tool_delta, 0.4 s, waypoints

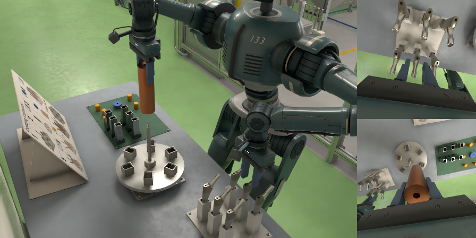R -93 526 978, 0 100 1, -51 0 86, 47. L 208 727 753, 0 100 -1, -51 0 86, 33. Base. Camera 895, 1 57 82, 100 -1 0

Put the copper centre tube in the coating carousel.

R517463502500501500490 L500500500500500500500 B500500500
